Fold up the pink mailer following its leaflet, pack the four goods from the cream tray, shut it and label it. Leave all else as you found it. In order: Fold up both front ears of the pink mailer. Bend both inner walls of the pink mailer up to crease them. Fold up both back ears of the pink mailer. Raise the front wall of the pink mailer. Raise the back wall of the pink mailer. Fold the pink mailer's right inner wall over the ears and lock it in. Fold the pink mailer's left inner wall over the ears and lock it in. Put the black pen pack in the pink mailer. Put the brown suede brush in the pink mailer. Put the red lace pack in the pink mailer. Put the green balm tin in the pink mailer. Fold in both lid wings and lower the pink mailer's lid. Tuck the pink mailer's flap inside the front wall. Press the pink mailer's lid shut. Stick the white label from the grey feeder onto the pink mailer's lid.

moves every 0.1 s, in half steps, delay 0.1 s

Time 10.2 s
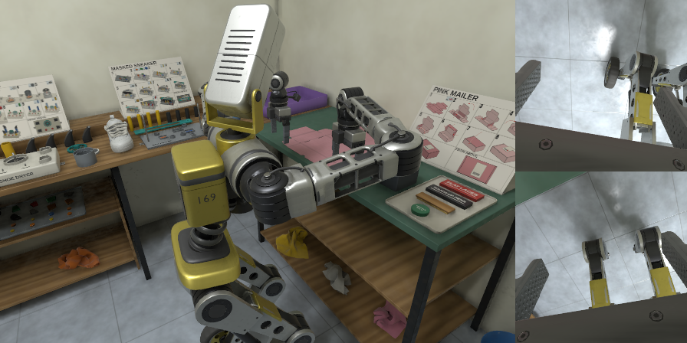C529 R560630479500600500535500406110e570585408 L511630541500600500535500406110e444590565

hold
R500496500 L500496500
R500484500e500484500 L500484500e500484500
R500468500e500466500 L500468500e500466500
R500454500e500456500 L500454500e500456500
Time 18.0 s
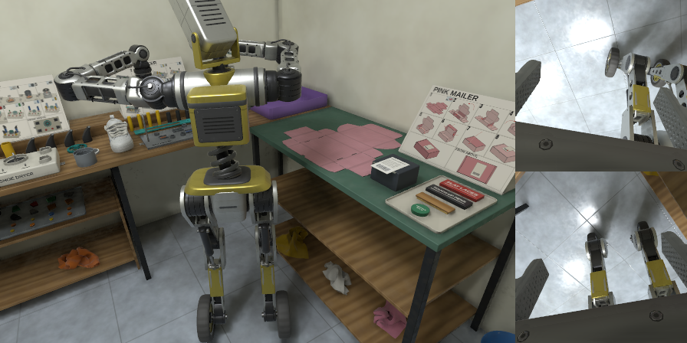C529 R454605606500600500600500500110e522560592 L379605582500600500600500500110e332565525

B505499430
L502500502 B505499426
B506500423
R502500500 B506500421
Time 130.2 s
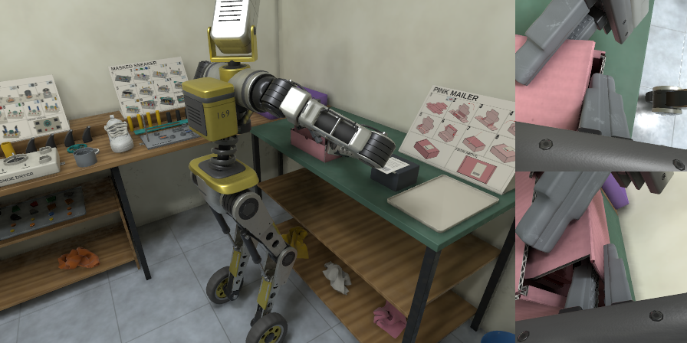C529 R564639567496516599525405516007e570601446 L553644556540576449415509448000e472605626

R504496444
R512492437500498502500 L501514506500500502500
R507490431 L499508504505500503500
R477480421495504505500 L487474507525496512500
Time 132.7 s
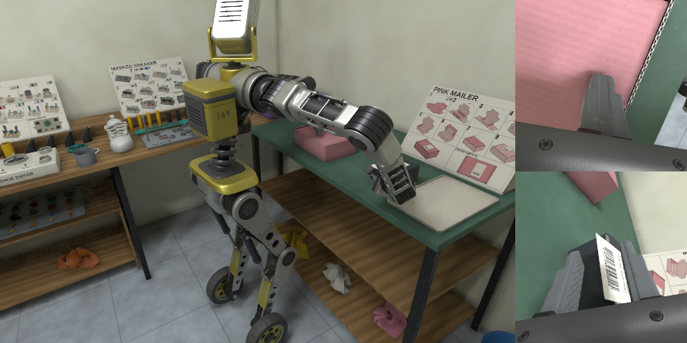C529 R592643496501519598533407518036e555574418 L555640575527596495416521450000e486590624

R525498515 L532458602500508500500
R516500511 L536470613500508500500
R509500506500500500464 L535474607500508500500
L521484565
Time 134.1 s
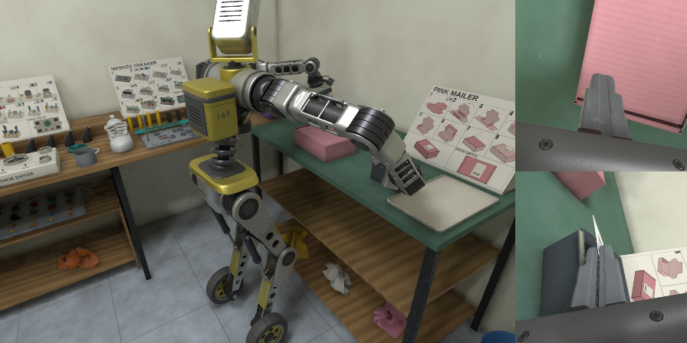C529 R598637499501519598532407518000e555574418 L564629603526596493412521456000e481582630

R482452546
R465470574
R455486592500502500500
R448496600
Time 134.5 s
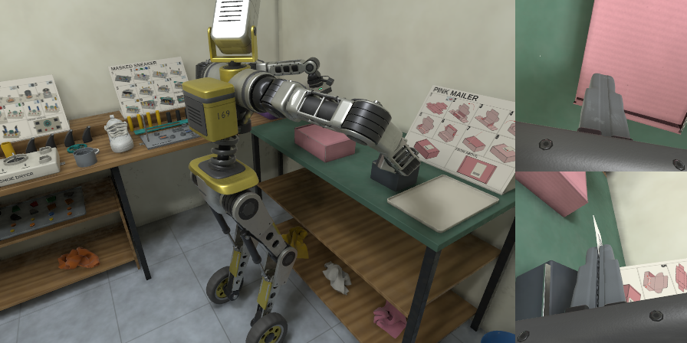C529 R595626509501520598532407518000e553570416 L564629603526596493412521456000e481582629

R446502602500502500500
R448502602500502500500
R448502602500502500500e540540539
R449502595500504500500
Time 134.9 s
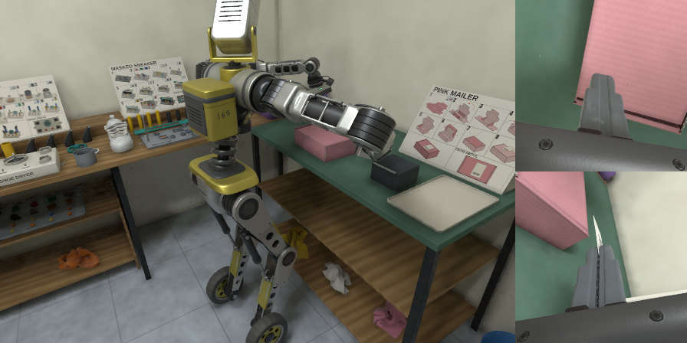C529 R583625531502520598533407518000e558577421 L564629603526596493412521456000e481582630

R462502568
R477504537
R487500525
R488500525
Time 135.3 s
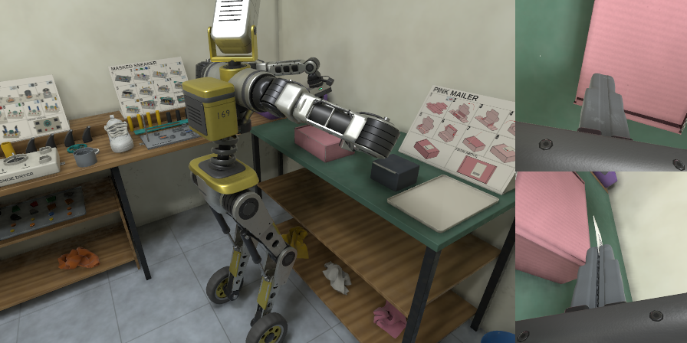C529 R575626547504520598533407517000e564585428 L564629603526596493412521456000e481582629

R488500525
R488502525
R481500528500498500500
R480500532500500500500
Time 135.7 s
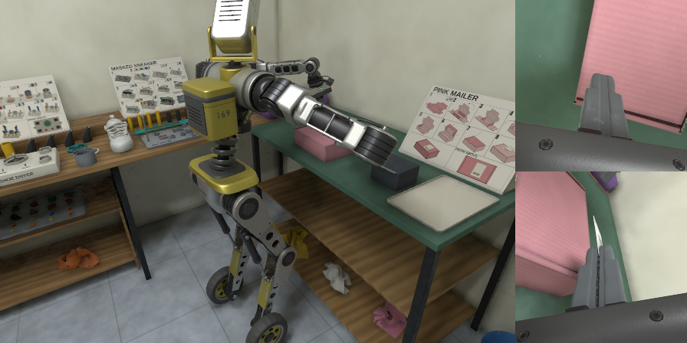C529 R572626552504520598533407517000e564592430 L564629603526596493412521456000e481582629

R475502548e445628529
R471504563500504500500e442636556
R466500578500506498500e447622582
R457502592e448608602
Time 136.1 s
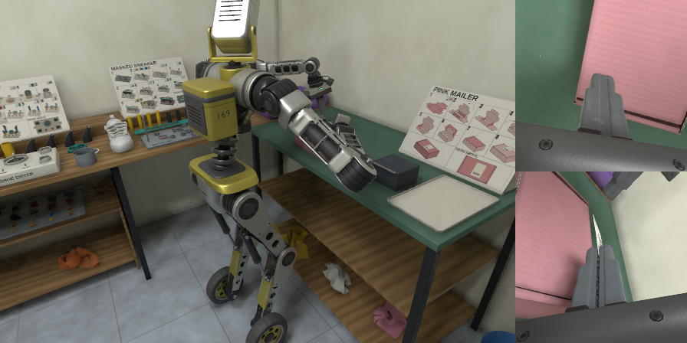C529 R566626563504520598533407517000e554616437 L564629603526596493412521456000e481582629

R460500579500502500500e457578592
R477498541e477536549
Re494508511
hold
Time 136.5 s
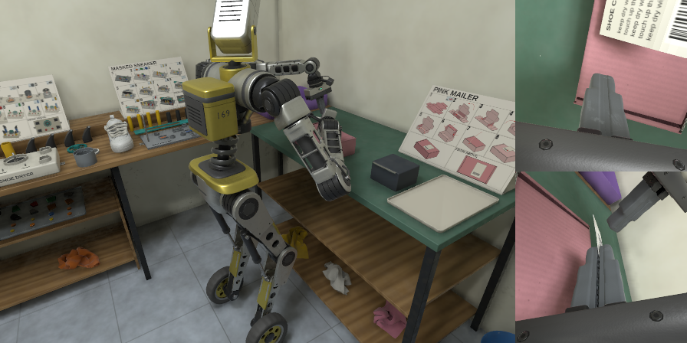C529 R558626578506520598533407517000e546633455 L564629603526596493412521456000e481582629

R500500500
R500508498 L511504484
R501524494500498500500 L531510449
R498538490500496500500 L546518422500498500500e557502458
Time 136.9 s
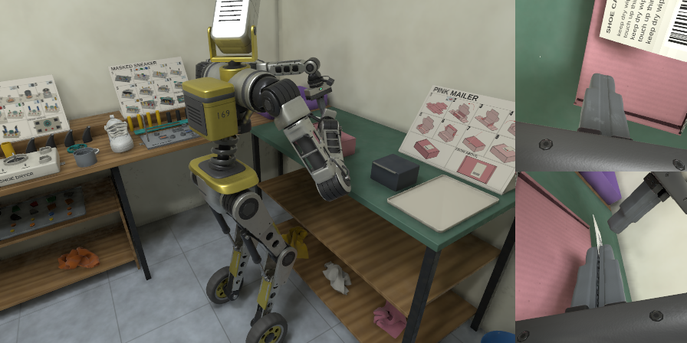C529 R558627578506520598533407517000e546632454 L565629601526596493413521456000e482583629

R489546488 L549526417e560502452
R480548490 L538534436
R484546491 L521546463
R487546494 L508554486
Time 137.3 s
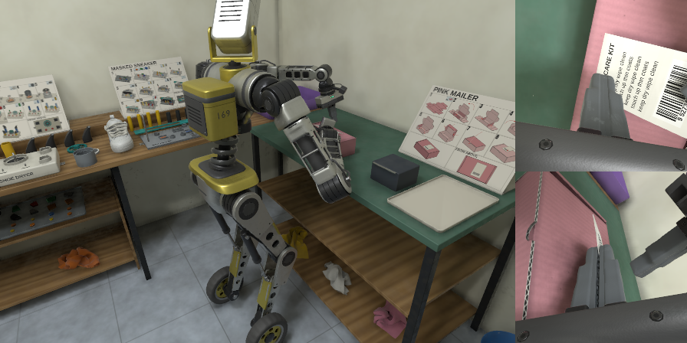C529 R556635576504519598532407516000e545632451 L574635585526596494413521456000e494584619

R493540497 L504554497
L502538500
L500516500
hold
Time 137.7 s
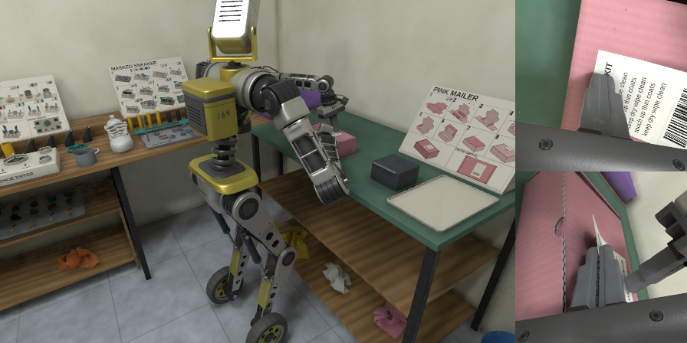C529 R555641575504520598533407518000e543632449 L575644583527596493413521455000e495589617

hold
R500496500
R503494495500500500510
R513492473500500500508
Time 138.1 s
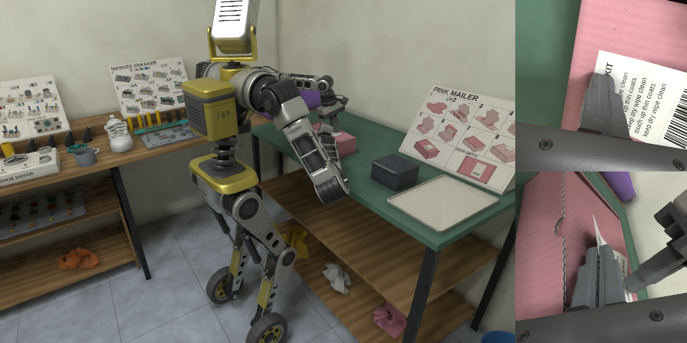C529 R555641575504520598533407518000e543632449 L575644583527596494413521456000e495589617

R527492448
R533494439
R533492441 L498510500
R534482453 L498494500
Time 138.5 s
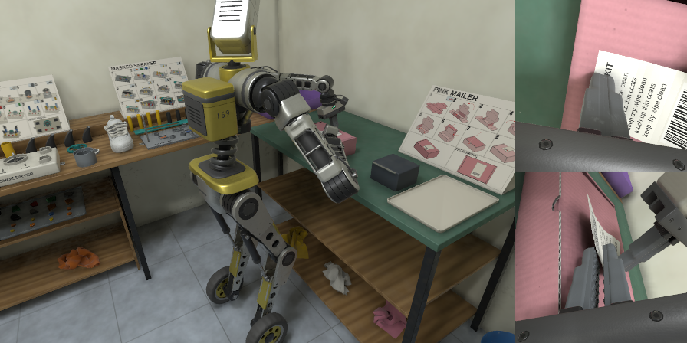C529 R559639565504520598533407518007e549623440 L575644583527596494413521456000e495589617

R532470463 L493478497
R530464468 L468478484
R531464470 L444494472
R531464470 L457520480
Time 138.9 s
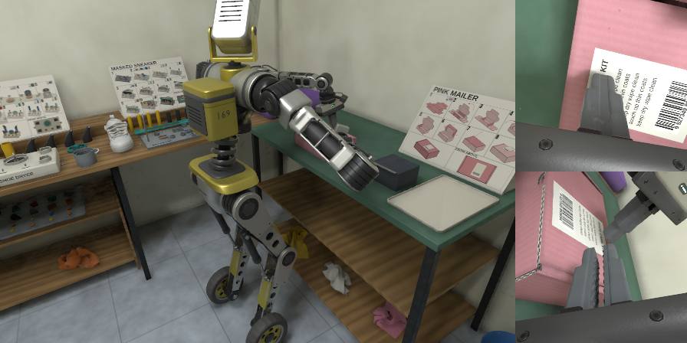C529 R566634556504520598533407518007e557608432 L572641582526596493413521455000e494588619

R529468470 L484536493
R519482480 L498528498
L500512500
L500496500
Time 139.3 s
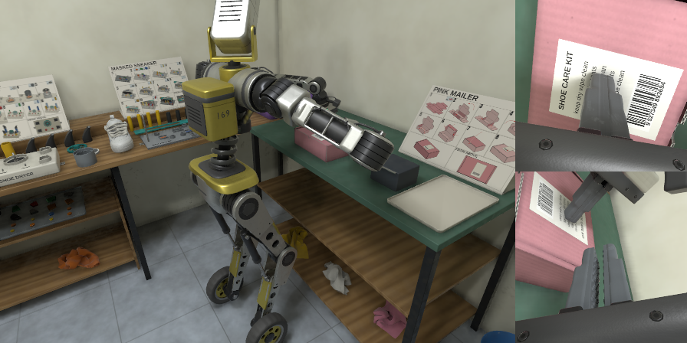C529 R572627550504520598533407518007e562593428 L567644579527596494413522455000e491590621

L495478497
L468478482e489486514
R500498500 L443494470
L457520480
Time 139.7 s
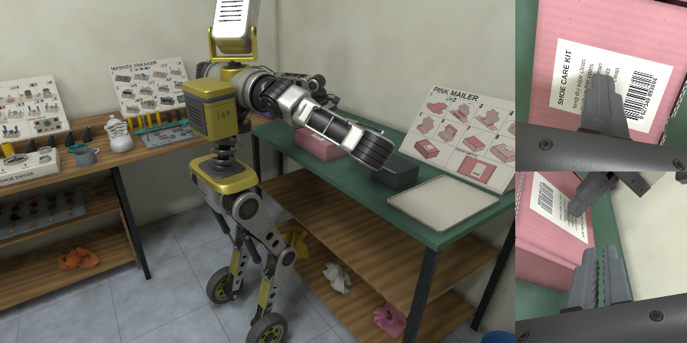C529 R572627550504520598533407518007e562593428 L564641577526596493413521456000e490589622

L486536492
L498526500
L500514500
hold
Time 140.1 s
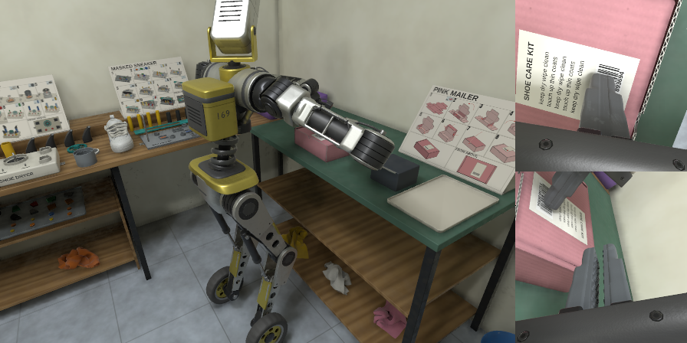C529 R572627550504520598533407517007e562592429 L558645575527596494413521455000e487591623

hold
R524488489 L496470509
R548474476500500500527 L490426520
R559466468 L479416547
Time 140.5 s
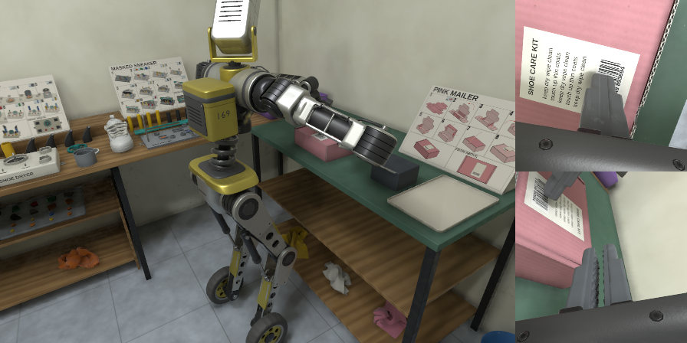C529 R576625549504520598533407517011e563590428 L558640576526596494413521455000e487590624

R557468469500500502534 L460438577500500500517
R539478480 L451454595
R515492493 L450462601500500500523e419474542
L448466602e413472537
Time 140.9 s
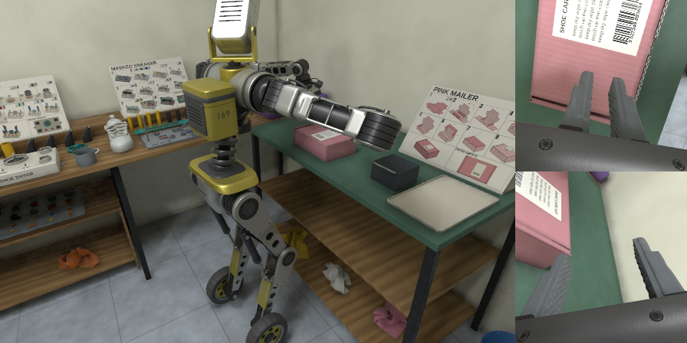C529 R585620543504520598533407517060e564580426 L549627593527596493413521455029e475583633

L448464602500500500529
L448466602
R500500500 L450468599
L466478566
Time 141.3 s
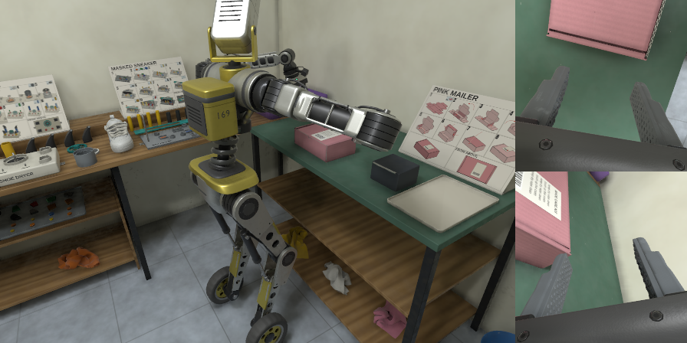C529 R586620543504520598533407517060e564579426 L537619616527596493413521455060e456578639

L488490525
hold
hold
hold
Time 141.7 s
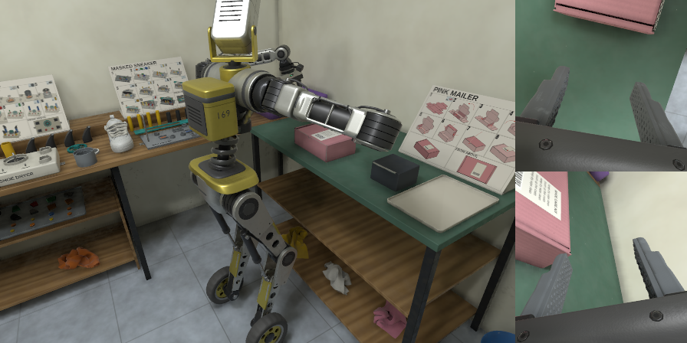C529 R586620543504520598533407517060e564579426 L534617621527596493413521455060e450577640

hold
hold
hold
hold
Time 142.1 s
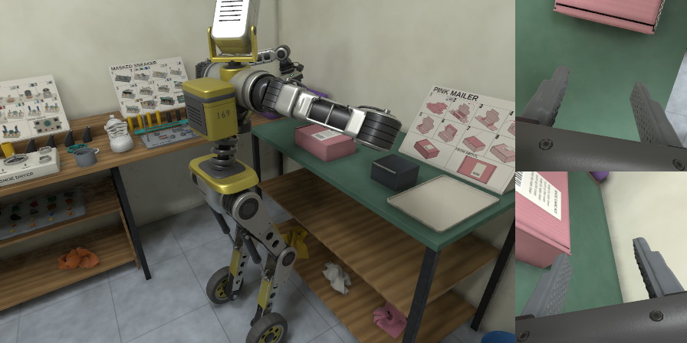C529 R586620543504520598533407517060e564579426 L534617621527596494413521455060e450577640

hold
hold
hold
hold
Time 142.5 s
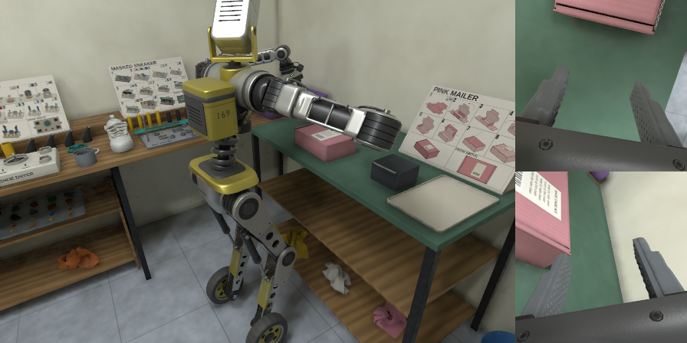C529 R586620543504520598533407517060e564579426 L534617621527596494413521455060e450577640

done
